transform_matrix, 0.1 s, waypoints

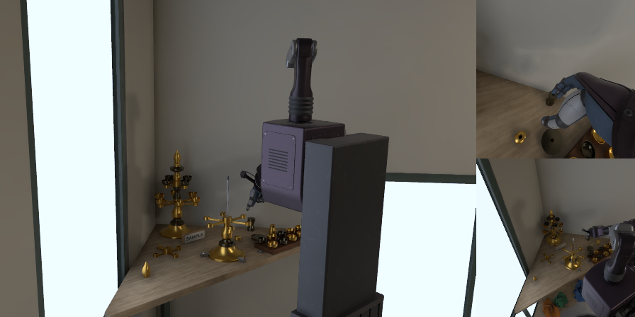R 540 -314 129, 31 21 -93, 56 -83 0, 46, tips 12 10 105, 20 69 105, 5 69 105, -9 34 55, -18 33 50. Base. Camera -804 1033 704, 71 -68 -20, -69 -73 2
matrix: 0.766 0.564 0.308 0.540 0.523 -0.826 0.210 -0.314 0.373 0.000 -0.928 0.129; gripper: 0.046; thumb: 0.012 0.010 0.105; index: 0.020 0.069 0.105; middle: 0.005 0.069 0.105; ring: -0.009 0.034 0.055; little: -0.018 0.033 0.050
base: 0.000 0.000 0.000

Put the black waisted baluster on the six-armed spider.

matrix: 0.865 0.357 0.353 0.576 0.331 -0.934 0.132 -0.355 0.377 0.002 -0.926 0.106; thumb: 0.012 0.009 0.105; index: 0.020 0.070 0.105; middle: 0.005 0.068 0.105; little: -0.017 0.033 0.049
base: 0.000 0.000 0.001
